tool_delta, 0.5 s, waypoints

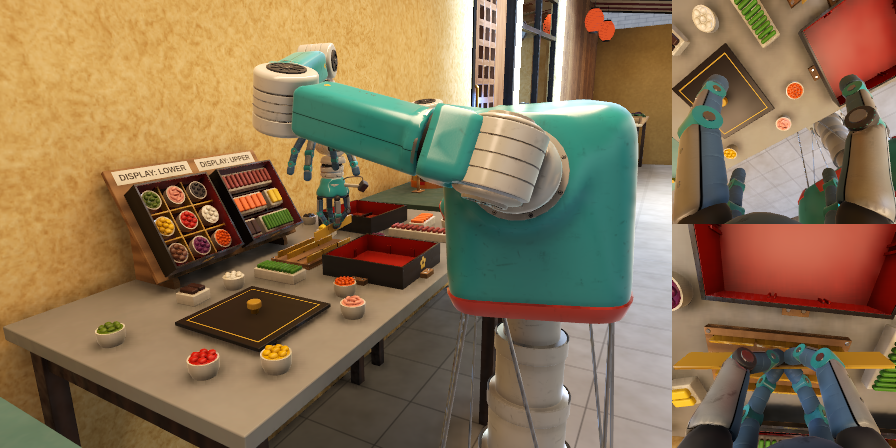R -18 313 1262, 0 100 1, -95 0 -30, 3, tips 0 -8 122, 8 0 121, 0 9 121, -9 0 121. L -34 136 1015, 0 100 0, 37 0 93, 126, tips 0 73 123, 73 0 123, 0 -73 123, -73 0 123. Base. Camera 1188, -1 24 97, 100 4 0

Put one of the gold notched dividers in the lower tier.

R597440510500500472497t500513492i482500488m500482488r518500488 L500500500500500500500 B500500500
